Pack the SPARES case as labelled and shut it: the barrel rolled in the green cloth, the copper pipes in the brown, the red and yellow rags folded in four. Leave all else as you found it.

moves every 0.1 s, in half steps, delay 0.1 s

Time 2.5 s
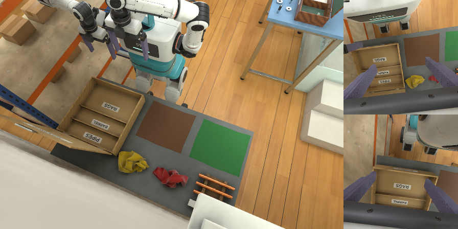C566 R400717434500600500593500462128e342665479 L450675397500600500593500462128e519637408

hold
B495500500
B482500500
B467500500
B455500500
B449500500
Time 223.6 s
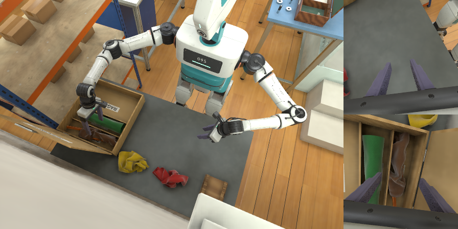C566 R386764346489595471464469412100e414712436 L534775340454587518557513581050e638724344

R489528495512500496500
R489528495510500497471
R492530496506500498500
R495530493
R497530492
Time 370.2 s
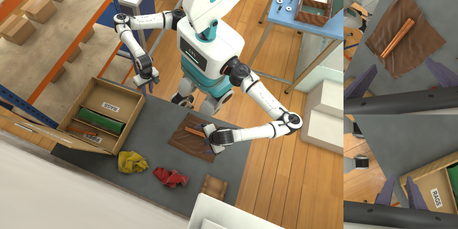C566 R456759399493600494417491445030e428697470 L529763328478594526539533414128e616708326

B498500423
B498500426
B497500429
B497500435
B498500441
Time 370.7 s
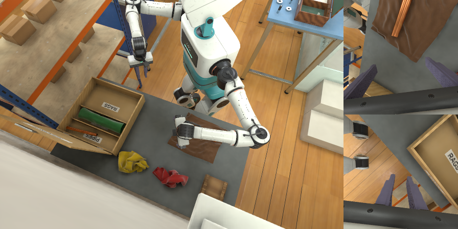C566 R447759428492600496405491471030e441697505 L496763339486594531512533406128e580708313

B499500448
B499500456
L502500499 B499500465
R502500499 B499500474
R500500497 L502500499500498500500 B499500483
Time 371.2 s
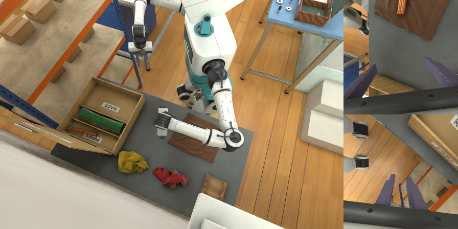C566 R446759448491600498401491489030e454697524 L478763352492594533494533406128e555708310

L502500499
B508500499
B523500500
B538500500
B547500500
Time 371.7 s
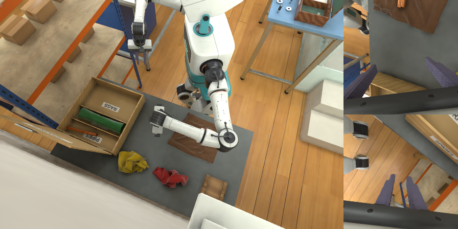C566 R443758450491600498401491492030e452697526 L472763353492594533492533406128e547708309

B547500500
B538500500
B522500500
B506500501
B499500506
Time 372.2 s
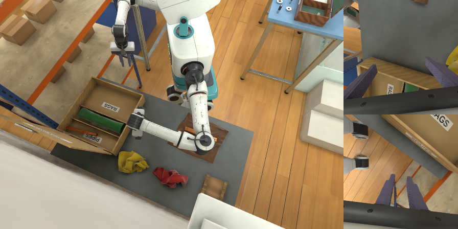C566 R420759447492600498401492492030e431697523 L449763350494594533493533406128e526708306

B498500514
B500500523
R498502497 L499502498 B502500532
R500500497 L502500499 B503500539
B503500546
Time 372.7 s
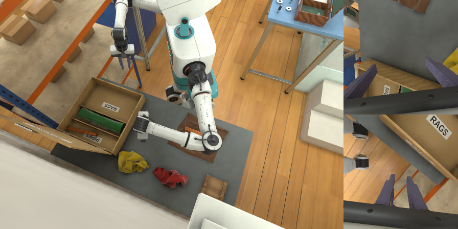C566 R421759440491600498401491486030e426697517 L457763346491594533499533406128e536708307

L502500499 B503500552
B503500559
B503501564
B503501569
B503500573
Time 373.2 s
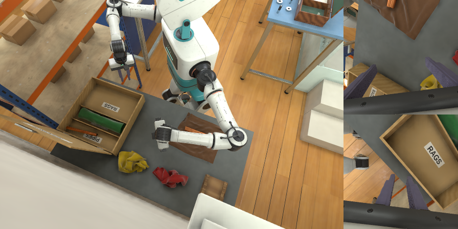C566 R423759418492600496407491465030e412697494 L478763333484594530518533407128e563708311

B503500576
R500500500 B504500579
B504500581
B504500582
B503501581
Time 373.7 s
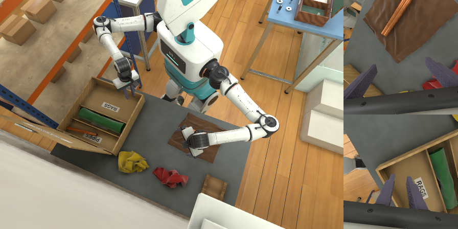C566 R433759388494600494421491440030e401697458 L511763323476594524545533417128e599708328

B503501581
B504500579
B504500577
B503500574
B503500570
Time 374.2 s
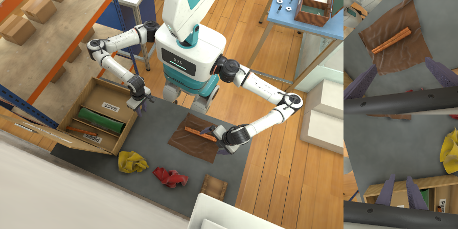C566 R453759363496600492443491418030e401697419 L546763324470594516568533434128e629708355

B503500565
B503500559
B503500553
B502500547
B502500540
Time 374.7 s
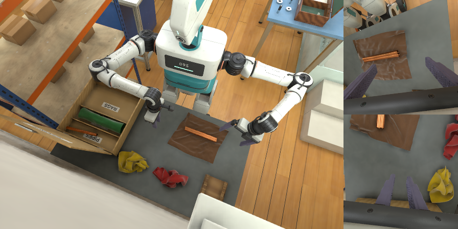C566 R473759347498600492464491407030e409697389 L573763332467594508582533452128e646708382

B501500532
B501500525
R498500501 L499500498 B501500517
L497500500 B501500508
R497500500 L497500500
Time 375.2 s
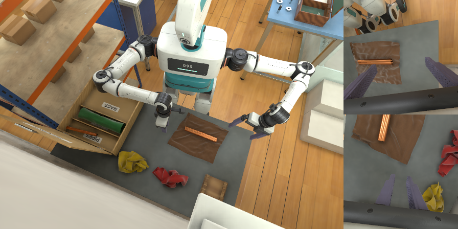C566 R484759342499600491475491404030e415697376 L585763338466594504586533462128e652708396

hold
hold
hold
R466502500
R431502500498500501500
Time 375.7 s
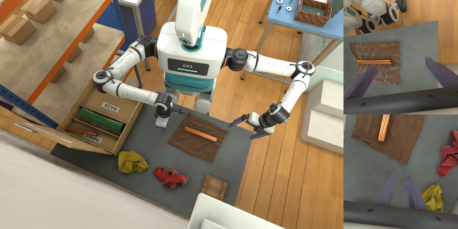C566 R484759341499600491475491404030e415697376 L585763338466594504587533462128e652708395

R417502500
R418502499498500501500
R418504499
R418504499498500501500
R418502499
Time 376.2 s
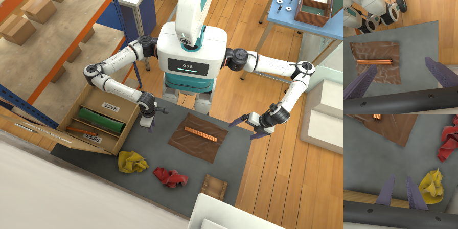C566 R463759342498599490475490404030e401699389 L585763338466594504587533462128e652708396

R418502499
R418502499500500503500
R418502499
R418502499498502501500e471504552
R418504499498502501500e476500549
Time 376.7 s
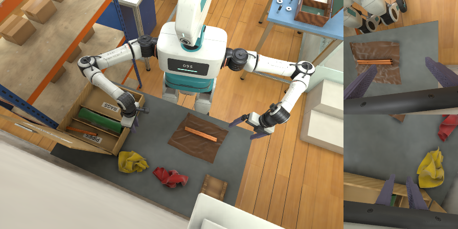C566 R440760341498599489475488404030e390702403 L585763338466594504587533462128e652708396

R418502499497500502500
R418502499
R418504499
R418504499498500501497
R417506505
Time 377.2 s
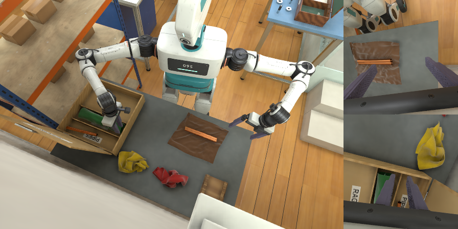C566 R418761341497599487475487404030e385704416 L585763338466594504587533462128e652708396

R415508511
R412510514498502501500
R410510512497502502500
R412510511
R413510512
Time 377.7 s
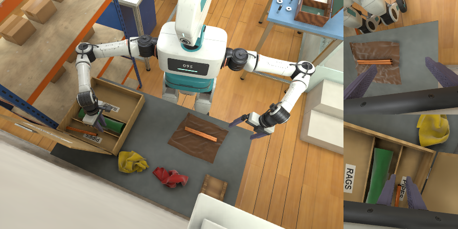C566 R394763344497599485475485404027e382706427 L585763338466594504587533462128e652708396

R413510512498500501500
R412510514497500502500
R412510514
R415510511
R432516514498500501500
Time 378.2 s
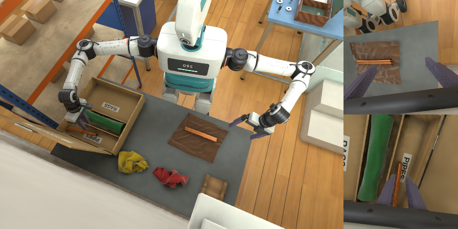C566 R370766348496599484475483405027e381707433 L585763338466594504587533462128e652708396

R450520516
R457522516
R462522515
R475514510
hold
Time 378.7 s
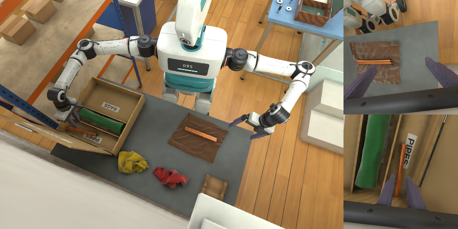C566 R355771352496598483475483405027e381709435 L585763338466594504587533462128e652708396

hold
hold
R498520497
R497540492
R499548491e502502489 Le500502500
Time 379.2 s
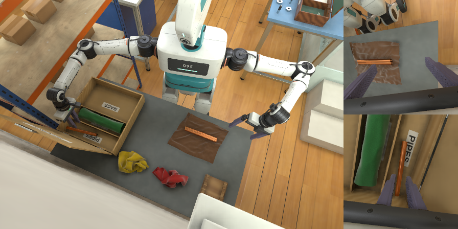C566 R354773353496598483475482405027e381709435 L585763338466594504587533462128e652708395

R499548491
R496546491500498500500
R497546492
R498532494
R499520496
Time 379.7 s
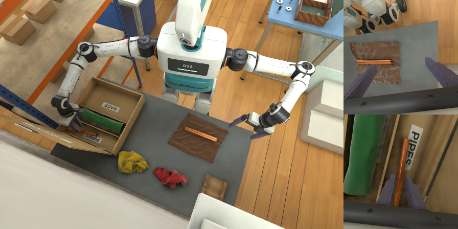C566 R353786350496599484476483404027e381711431 L585763338466594504587533462128e652708395

R499514496498500501500
R499516498
R499516498
R500514497
hold
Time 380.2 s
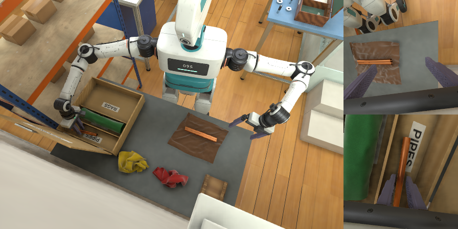C566 R353791349496598483476483404027e382712430 L585763338466594504587533462128e652708395

hold
R498500501500500500497
hold
R500500500
hold
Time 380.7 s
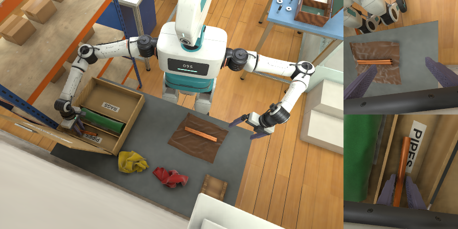C566 R353792349496598483476483404027e382712430 L585763338466594504587533462128e652708395

R500500500500500500497
hold
R500500500500500500497
hold
R500500500500500500497
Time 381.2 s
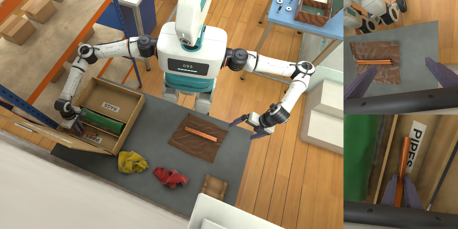C566 R353792349496598483476483404018e382712430 L585763338466594504587533462128e652708395

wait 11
R502498499
R504494499
R506490498
R504488499
R506484501
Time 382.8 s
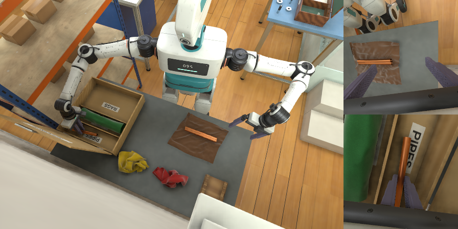C566 R354791349496598483476483404018e381712430 L585763338466594504587533462128e652708395

R507478503
R508474501
R508474501
R506476501
R504478502
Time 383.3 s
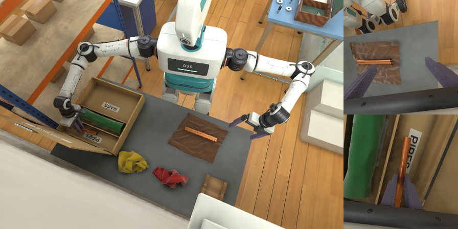C566 R356785349496598483476482405018e381711432 L585763338466594504587533462128e652708395

R503486500
hold
hold
hold
R511482502500502500500
R521464502500504500500
